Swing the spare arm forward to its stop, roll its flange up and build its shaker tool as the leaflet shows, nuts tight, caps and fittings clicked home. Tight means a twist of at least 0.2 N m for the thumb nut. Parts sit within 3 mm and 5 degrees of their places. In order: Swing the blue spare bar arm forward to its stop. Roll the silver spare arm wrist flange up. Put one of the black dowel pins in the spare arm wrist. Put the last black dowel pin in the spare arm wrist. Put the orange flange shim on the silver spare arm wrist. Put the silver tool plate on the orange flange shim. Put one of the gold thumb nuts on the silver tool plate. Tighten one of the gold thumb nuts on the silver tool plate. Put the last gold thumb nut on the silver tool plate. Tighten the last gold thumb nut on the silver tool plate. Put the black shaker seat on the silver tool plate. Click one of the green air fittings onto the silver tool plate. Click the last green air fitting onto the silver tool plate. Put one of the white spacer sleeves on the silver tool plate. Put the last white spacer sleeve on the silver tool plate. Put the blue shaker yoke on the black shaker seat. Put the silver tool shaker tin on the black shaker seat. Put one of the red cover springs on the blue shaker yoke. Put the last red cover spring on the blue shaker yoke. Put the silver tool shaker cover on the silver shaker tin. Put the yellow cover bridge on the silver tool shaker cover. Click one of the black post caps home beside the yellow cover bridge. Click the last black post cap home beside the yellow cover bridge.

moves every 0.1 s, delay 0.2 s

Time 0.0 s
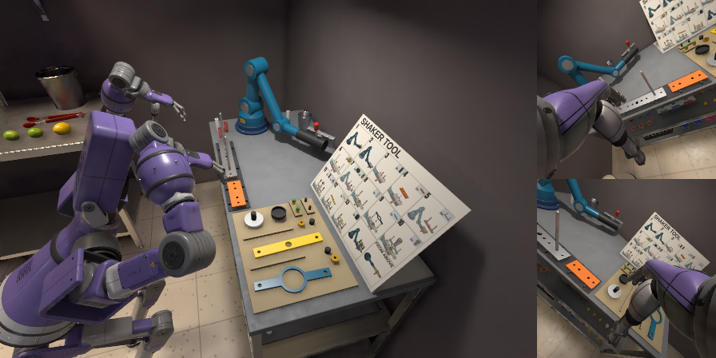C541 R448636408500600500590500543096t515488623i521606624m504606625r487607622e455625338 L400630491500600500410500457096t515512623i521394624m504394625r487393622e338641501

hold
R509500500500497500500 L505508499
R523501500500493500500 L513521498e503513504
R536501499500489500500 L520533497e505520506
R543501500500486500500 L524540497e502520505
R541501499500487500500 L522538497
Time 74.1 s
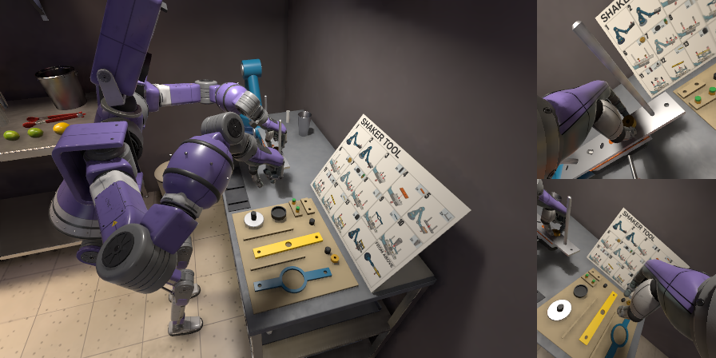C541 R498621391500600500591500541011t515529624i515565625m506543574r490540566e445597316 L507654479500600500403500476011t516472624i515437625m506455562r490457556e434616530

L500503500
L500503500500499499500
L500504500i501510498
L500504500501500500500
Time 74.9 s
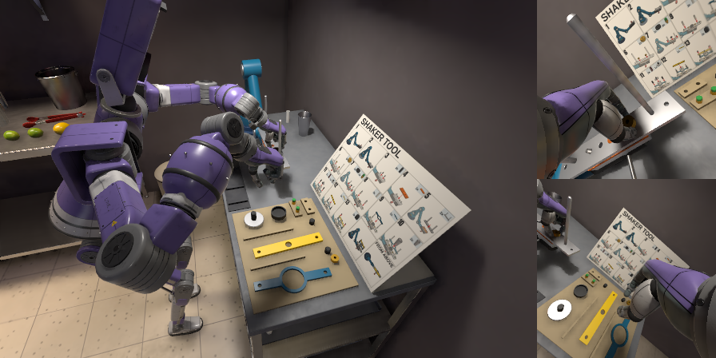C541 R497621391500600500591500541011t515529624i515565625m506543574r490540566e445597316 L507655479501600501403502476011t515472624i515437626m506455562r490457556e433617530

L500503500
hold
hold
L500500500500500500500
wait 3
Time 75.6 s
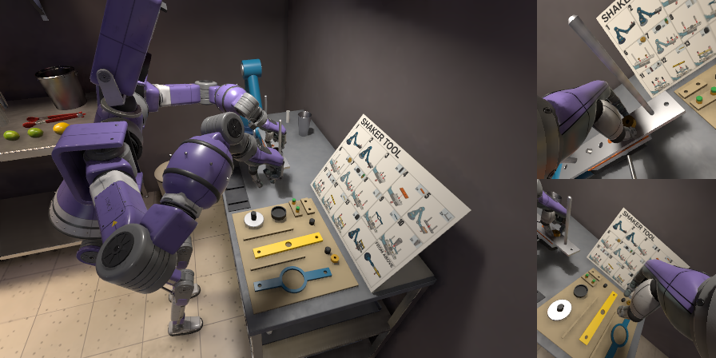C541 R498621391500600500591500541011t515529624i515565625m506543574r490540566e445597316 L507655479502600501403502476011t515472624i515437626m506455562r490457556e433617530

hold
L501501500t501491498i501508498
Lt500497499i500503499
Lt500501500i500499500
Lt500501500i500498500
L500501500t500501500i500498500
Lt500502500i499497500
Lt500505500i499493500m500500502r500501501
Lt500508500i500491500r500501505
Lt500506500m500500505r500503507
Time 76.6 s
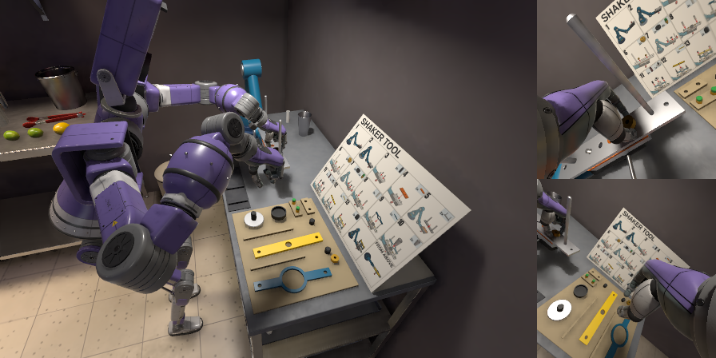C541 R498621391500600500591500541011t515529624i515565625m506543574r490540566e445597316 L507655479502600501403502476017t515476624i515433626m506455563r490457556e433617530

Lt500502500m500502508r500502507
Lm500502508r500501505
Lm500500506r500500503
Lm500499503r500500502
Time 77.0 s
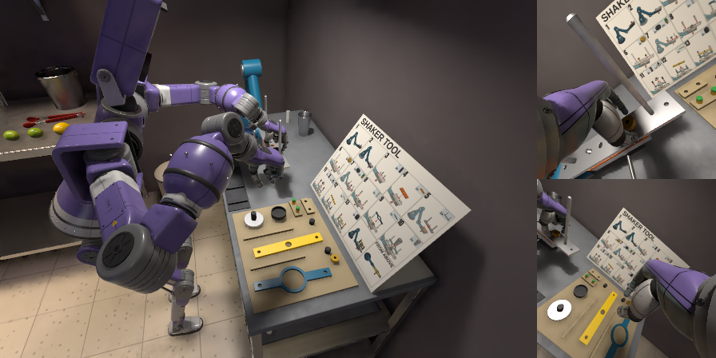C541 R498621391500600500591500541011t515529624i515565625m506543574r490540566e445597316 L507655479502600501403502476025t515481624i515426626m506457571r490460564e433617530

hold
L500500500499500500500m500500501
L501500501494500499500
L502500503489500498500
L502500504486500498500
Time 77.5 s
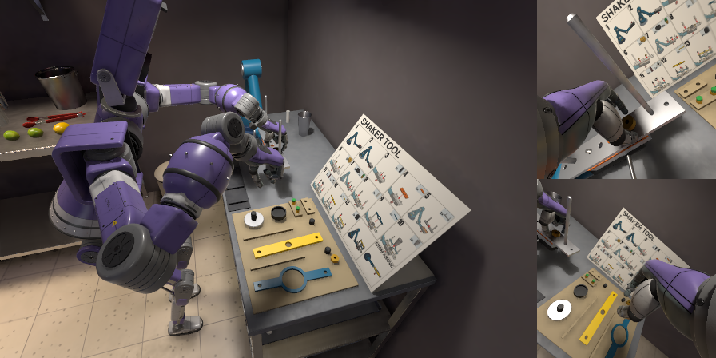C541 R498621391500600500591500541011t515529624i515565625m506543574r490540566e445597316 L507655479502600499403502476025t515481625i515425626m506456574r490460566e432618531

L502499504487500497500
L505500503491500498500
L507500503
L506500507
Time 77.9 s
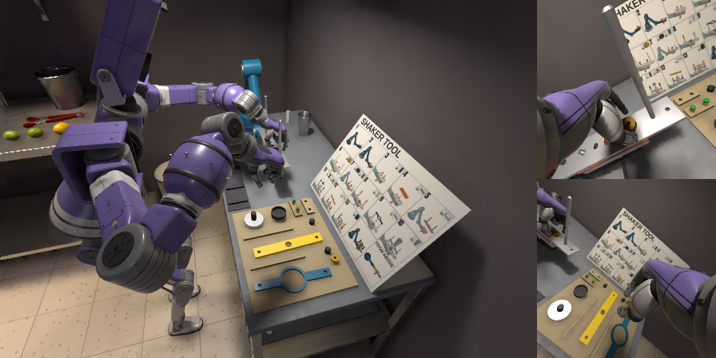C541 R498621391500600500591500541011t515529624i515565625m506543574r490540566e445597316 L508654480505598481403500476025t515481625i515425626m506457574r490460566e427620534

L505500511t500497500
L506501513t500494499
L509500511t499492499
L512500506t500490499
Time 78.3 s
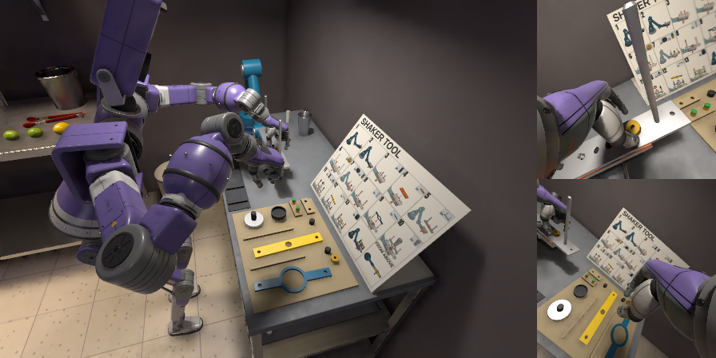C541 R498621391500600500591500541011t515529624i515565625m506543574r490540566e445597316 L510655482505598480403500476031t516487625i515425626m506457574r490460566e427620535

L514500499t501490499
L512500493t503491499
L509500488t504493499
L505500486
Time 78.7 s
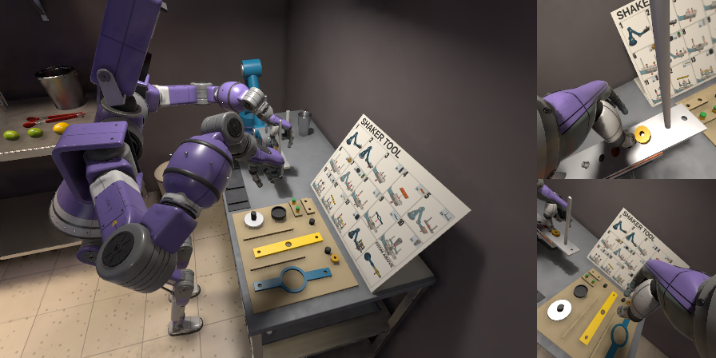C541 R498621391500600500591500541011t515529624i515565625m506543574r490540566e445597316 L515655484505598479403500476024t512480624i515425626m506457574r490460566e429620533

L500500484t506500501e508498494
L495501485t506505502
L490501488t505508502
L487501494t503511502
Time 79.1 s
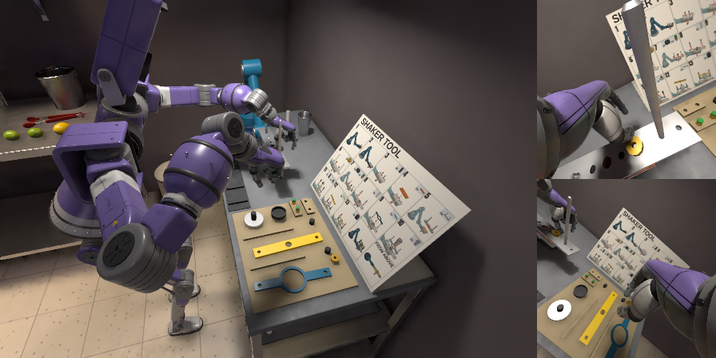C541 R498621391500600500591500541011t515529624i515565625m506543574r490540566e445597316 L517654479505598480403500476014t514470623i515425626m506457574r490460566e432619531

L486502500t500512502
L488502506t497513501
L490501511t494511501
L495501514t492508500
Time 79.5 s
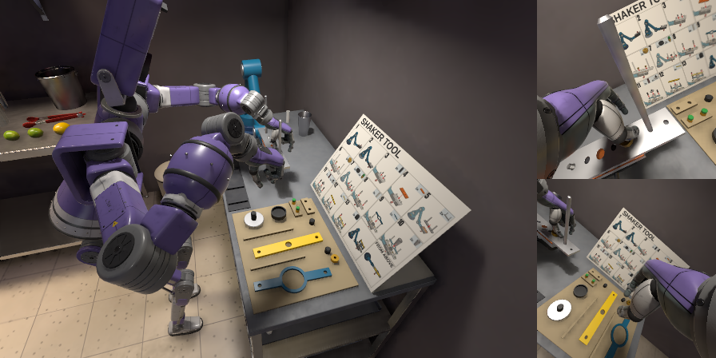C541 R498621391500600500591500541011t515529624i515565625m506543574r490540566e445597316 L512655477505598479403500476021t522477624i515425626m506457574r490460566e430620532

L499501516t491503500
L505501514t492499499
L509500511t495495499
L511500504t499494500
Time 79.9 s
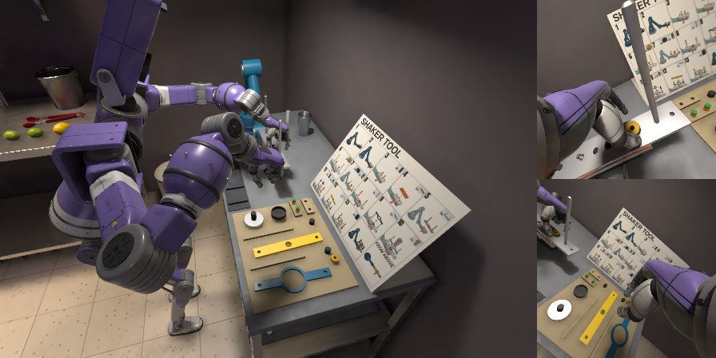C541 R498621391500600500591500541011t515529624i515565625m506543574r490540566e445597316 L510655483505598480403500475032t515488625i515425626m506457574r490460566e427620535

L512500499t501494500
L511500493t503495500
L508500489t505495500
L504500486t507497500
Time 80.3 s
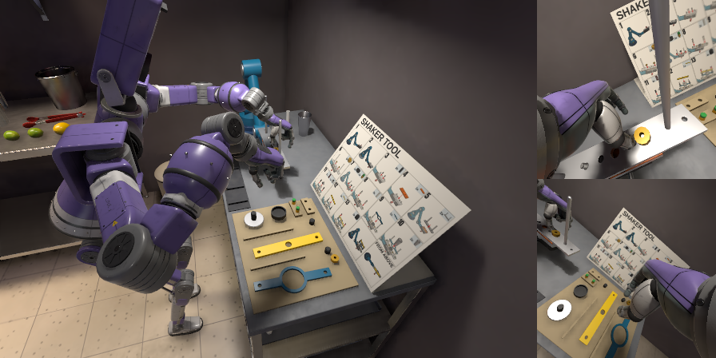C541 R498621391500600500591500541011t515529624i515565625m506543574r490540566e445597316 L515655484505598480403500476027t510483624i515425626m506457574r490460566e429620533

L500500483t510498501
L495501483t511503501
L490502486t510508502e500499500
L486502494t505510502
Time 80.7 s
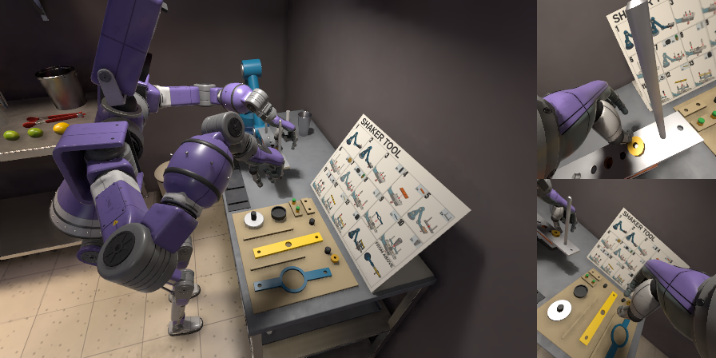C541 R498621391500600500591500541011t515529624i515565625m506543574r490540566e445597316 L517654480505598480403500476015t513471623i515425626m506457574r490460566e432620530

L486501501t501511501
L489501507t498507500
L492501511t496505500
L495500513t494502500
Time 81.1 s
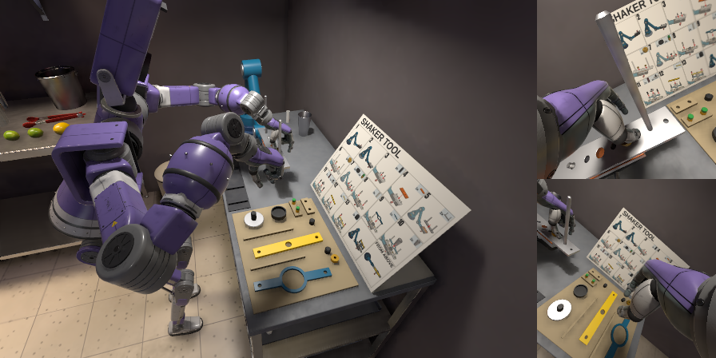C541 R498621391500600500591500541011t515529624i515565625m506543574r490540566e445597316 L512655477505598480403500476025t522481625i515425626m506457574r490460566e429620533

L500500514t493499500
L505500513t492496500
L509500511t493493499
L512500505t496491499
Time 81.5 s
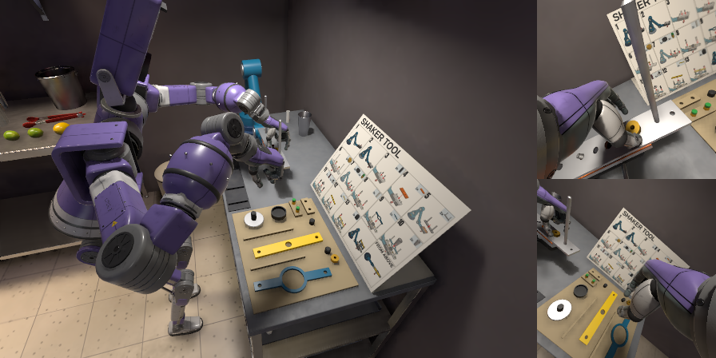C541 R498621391500600500591500541011t515529624i515565625m506543574r490540566e445597316 L510655482505598480403500476033t518489625i515425626m506457574r490460566e426620535

L513500500t499491499
L508500498
Lt503495500
hold
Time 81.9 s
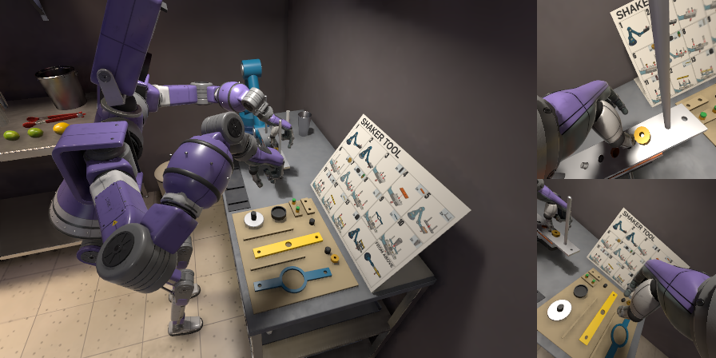C541 R498621391500600500591500541011t515529624i515565625m506543574r490540566e445597316 L515655484505598480403500476024t511480624i515425626m506457574r490460566e429620533

L500500500t504499500
L501500499t504500500
L504500495t504501500
L506500490t504501501
L504500486t505502501
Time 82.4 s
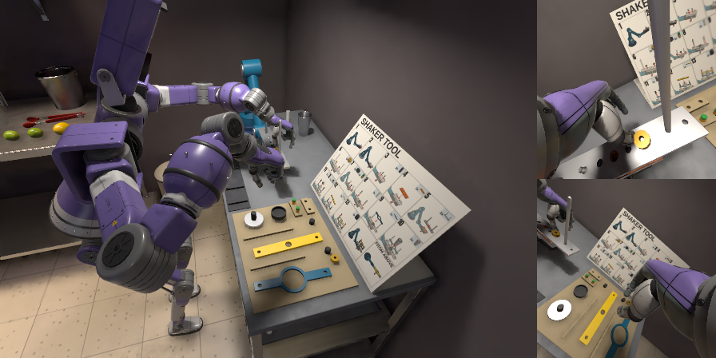C541 R498621391500600500591500541011t515529624i515565625m506543574r490540566e445597316 L515655484505598480403500476022t512477624i515425626m506457574r490460566e429620533

L500500484t507504501
L494501485t507507501
L490502487t506510502
L487502494t502512502
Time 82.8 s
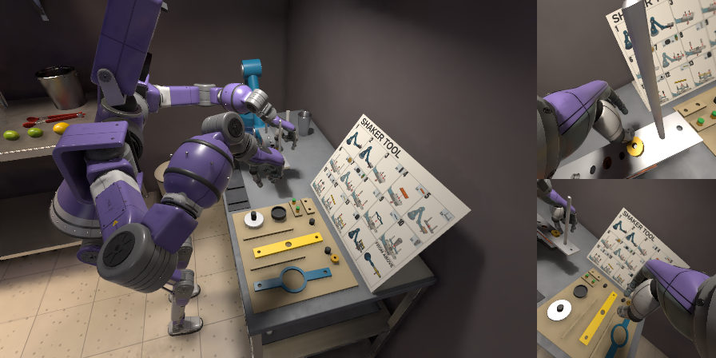C541 R498621391500600500591500541011t515529624i515565625m506543574r490540566e445597316 L517655479505598480403500476016t515472623i515425626m506457574r490460566e432620530

L486502501t499512501
L488501507t497508500
L491501511t496504500e491496509
L496500513t495501500
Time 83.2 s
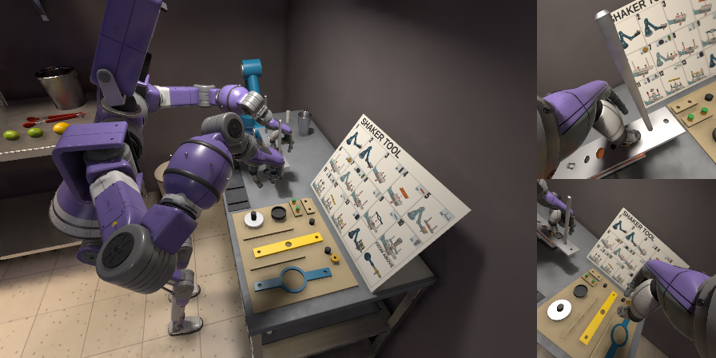C541 R498621391500600500591500541011t515529624i515565625m506543574r490540566e445597316 L512655477505598480403500476028t521484625i515425626m506457574r490460566e429621532

L500500514t495498500
L505500512t495495499
L509500509t497494499
L512500503t499493499
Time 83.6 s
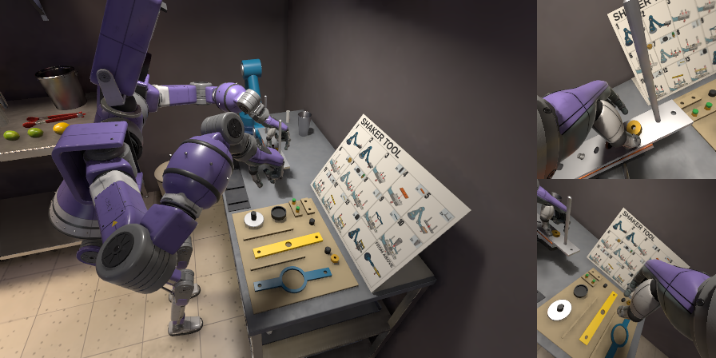C541 R498621391500600500591500541011t515529624i515565625m506543574r490540566e445597316 L510655483505598480403500475032t515488625i515425626m506457574r490460566e426620535

L512500498t501494499
L511500493t503494500
L509500489t504495500
L505500486
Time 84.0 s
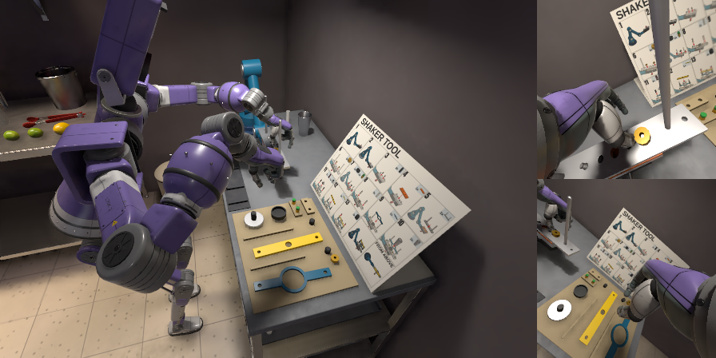C541 R498621391500600500591500541011t515529624i515565625m506543574r490540566e445597316 L515655484505598480403500476026t511482624i515425626m506457574r490460566e429620533

L500501483t508499501
L494501484t508503501
L490502487t508508502
L487502494t505511502
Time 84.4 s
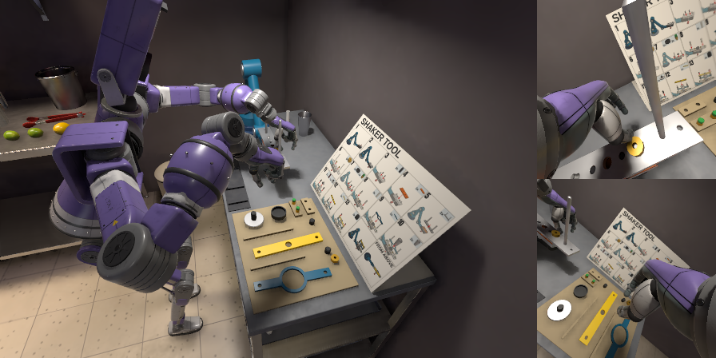C541 R498621391500600500591500541011t515529624i515565625m506543574r490540566e445597316 L517655479505598480403500476015t513471623i515425626m506457574r490460566e432620530

L486502501t501512502
L487502507t498511501
L490502511t495509501
L494501514t493507500e491496509
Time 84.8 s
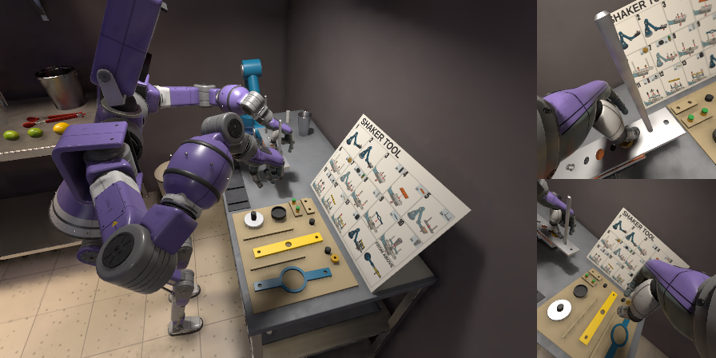C541 R498621391500600500591500541011t515529624i515565625m506543574r490540566e445597315 L512655477505598480403500476022t522478625i515425626m506457574r490460566e429621532

L499500515t492502500e493495508
L504500514t491498499
L508501511t493494499
L512500506t495492499
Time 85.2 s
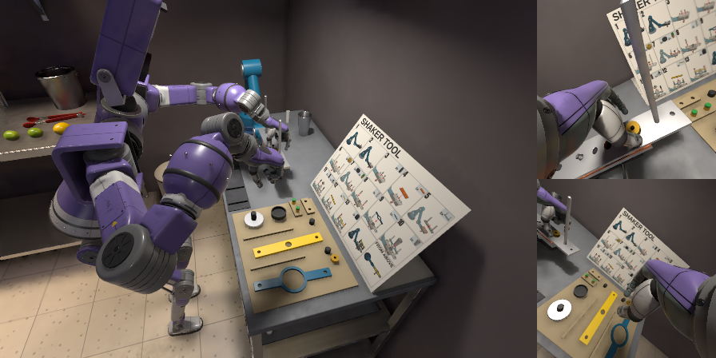C541 R498621391500600500591500541011t515529624i515565625m506543574r490540566e445597316 L510655482505598480403500476034t518490625i515425626m506457574r490460566e427620535

L513501500t499493499
L511500494t501493500
L508500489t503494500
L504500486t505495500
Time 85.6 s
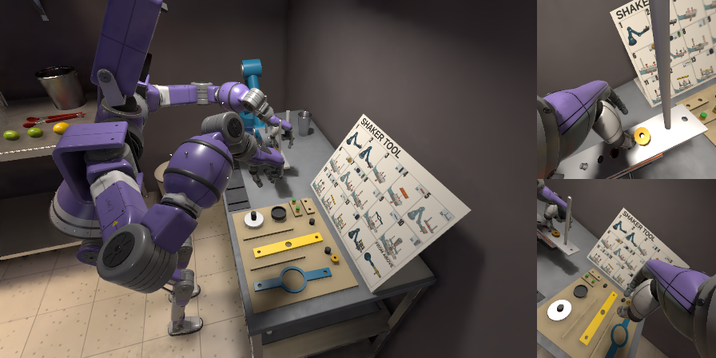C541 R498621391500600500591500541011t515529624i515565625m506543574r490540566e445597316 L515656484505598480403500476027t510483624i515425626m506457574r490460566e429620533

L500500484t508498501
L495501485t509502501
L490502487t509507502
L486502493t507511502
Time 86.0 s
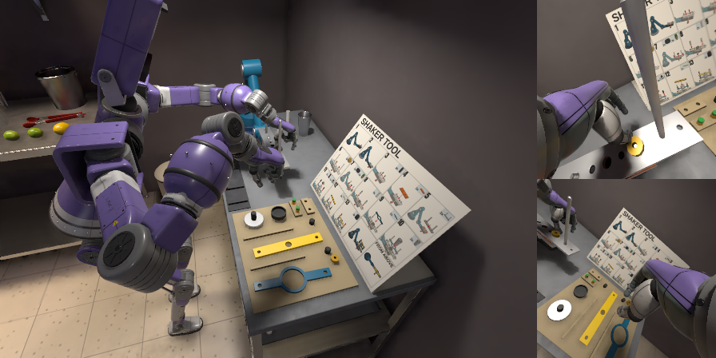C541 R498621391500600500591500541011t515529624i515565625m506543574r490540566e445597316 L517655480505598480403500476015t511471623i515425626m506457574r490460566e432620530

L485502500t503513502
L487502507t499513501
L490502511t495511501
L494501514t493507500
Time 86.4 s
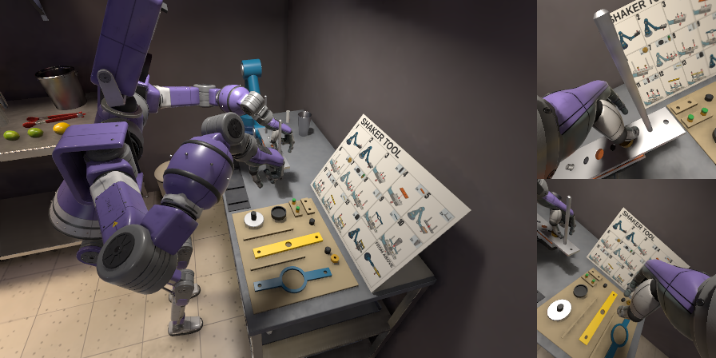C541 R498621391500600500591500541011t515529624i515565625m506543574r490540566e445597316 L512655477505598480403500476022t522478624i515425626m506457574r490460566e430621532

L499501516t492503500
L505500514t493498500e496495504
L509500510t495495500e501495501
L511500504t497493500
